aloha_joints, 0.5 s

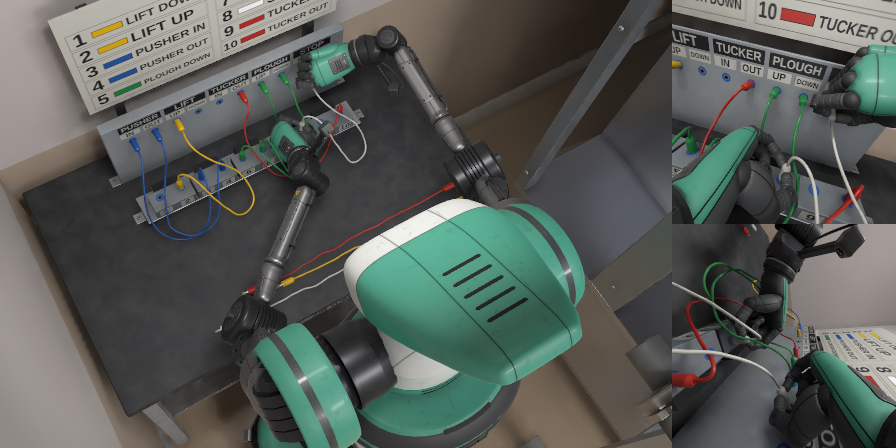R joints 50 19 -15 50 83 -72 -124, 665 -170 141, 65 29 -70, -25 95 17, 1, tips 22 34 107, 19 56 108, 7 45 62, -10 43 56, -22 42 51. L joints 37 0 -55 70 -16 -47 114, 593 -127 66, 40 -63 -66, -87 -49 -5, 2, tips 19 -34 107, 19 -57 109, 6 -45 63, -10 -44 55, -23 -42 51. Torso joints 359. Base. Camera -141 326 1492, 31 -26 -91, -51 -86 7
[0.643, 0.004, -0.961, 1.228, -0.284, -0.823, 1.984, 0.02, 0.019, -0.034, 0.107, 0.019, -0.057, 0.109, 0.006, -0.045, 0.063, -0.010, -0.044, 0.055, -0.023, -0.042, 0.051, 0.880, 0.331, -0.270, 0.874, 1.447, -1.260, -2.164, 0.01, 0.022, 0.034, 0.107, 0.019, 0.056, 0.108, 0.007, 0.045, 0.062, -0.010, 0.043, 0.056, -0.022, 0.042, 0.051, 0.359, 0.000, 0.000, 0.000]

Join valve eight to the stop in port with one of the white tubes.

[0.643, 0.002, -0.961, 1.219, -0.284, -0.817, 1.987, 0.00, 0.021, -0.060, 0.089, 0.024, -0.034, 0.091, 0.006, -0.045, 0.063, -0.011, -0.043, 0.056, -0.022, -0.042, 0.051, 0.899, 0.327, -0.272, 0.856, 1.445, -1.263, -2.165, 0.00, 0.021, 0.057, 0.091, 0.023, 0.036, 0.093, 0.006, 0.045, 0.062, -0.011, 0.043, 0.055, -0.021, 0.042, 0.051, 0.359, 0.000, 0.000, 0.000]
